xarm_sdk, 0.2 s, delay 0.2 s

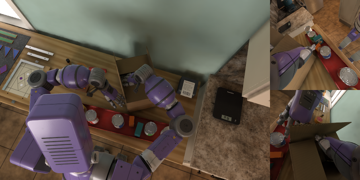R 487 -94 251, -7 -36 -93, 31 88 -36, 28, tips 52 105 75, 27 143 96, 5 153 102, -18 145 98. L 371 59 238, -9 38 -92, -2 92 38, 28, tips 56 -104 74, 27 -144 97, 4 -151 106, -17 -143 100. Base. Camera 134 -188 1219, 33 10 -94, 31 -95 1
right.set_servo_cartesian([486.6, -93.9, 250.7, -159.0, 3.0, 161.6])
right.set_gripper_position(250)
right.move_thumb(51.9, 105.0, 74.8)
right.move_index(27.1, 143.0, 96.4)
right.move_middle(4.8, 153.4, 102.0)
right.move_ring(-17.5, 145.0, 97.7)
left.set_servo_cartesian([371.3, 58.9, 238.0, 157.6, -4.5, -177.1])
left.set_gripper_position(248)
left.move_thumb(55.5, -104.1, 74.0)
left.move_index(26.6, -143.6, 96.9)
left.move_middle(4.4, -150.5, 105.8)
left.move_ring(-17.4, -142.6, 99.5)
base.move(0.0, 0.0, 0.0)

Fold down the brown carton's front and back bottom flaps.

right.set_servo_cartesian([473.4, -101.1, 250.5, -159.2, 2.9, 164.8])
right.set_gripper_position(258)
right.move_thumb(57.3, 103.7, 73.8)
right.move_index(27.1, 143.1, 96.4)
right.move_middle(4.4, 153.3, 102.4)
right.move_ring(-17.9, 144.9, 97.2)
left.set_servo_cartesian([343.0, 12.8, 237.9, 157.9, -4.5, -165.9])
left.set_gripper_position(252)
left.move_thumb(55.0, -103.7, 74.0)
left.move_index(26.3, -143.9, 97.1)
left.move_middle(4.4, -154.1, 100.8)
left.move_ring(-17.8, -144.6, 97.3)
base.move(-0.1, -0.1, 0.0)
